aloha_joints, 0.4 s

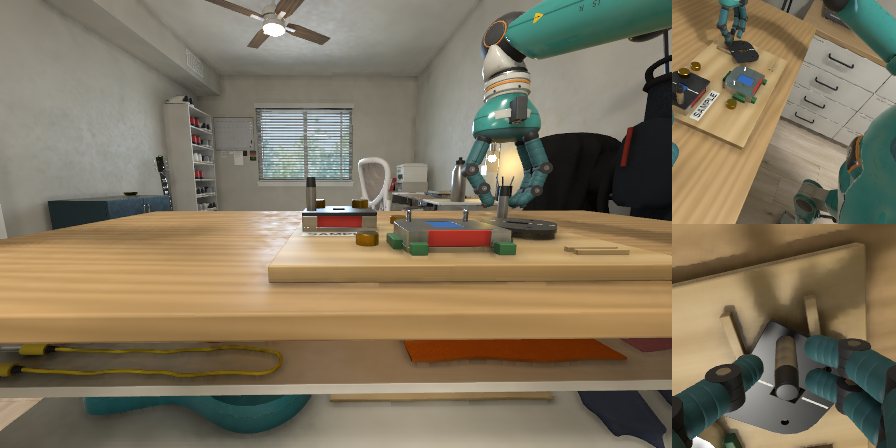R joints 123 47 -75 57 -80 103 -54, 626 -154 61, -14 -1 -99, 5 -100 0, 25, tips 0 -21 146, 12 21 146, -12 21 146. L joints 33 82 67 120 -38 90 -79, 299 268 323, 29 -84 -46, -86 -44 27, 126, tips 0 75 145, 12 -74 147, -12 -74 147. Torso joints 329. Base. Camera 180 18 87, 97 19 -17, 19 -98 0
[0.574, 1.439, 1.174, 2.099, -0.660, 1.563, -1.381, 1.00, 0.000, 0.075, 0.145, 0.012, -0.074, 0.147, -0.012, -0.074, 0.147, 2.152, 0.812, -1.315, 0.995, -1.391, 1.800, -0.944, 0.20, 0.000, -0.021, 0.146, 0.012, 0.021, 0.146, -0.012, 0.021, 0.146, 0.329, 0.000, 0.000, 0.000]

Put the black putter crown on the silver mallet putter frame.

[0.574, 1.439, 1.174, 2.099, -0.660, 1.563, -1.381, 1.00, 0.000, 0.075, 0.145, 0.012, -0.074, 0.147, -0.012, -0.074, 0.147, 2.142, 0.813, -1.317, 1.002, -1.394, 1.788, -0.941, 0.20, 0.000, -0.021, 0.146, 0.012, 0.021, 0.146, -0.012, 0.021, 0.146, 0.329, 0.000, 0.000, 0.000]
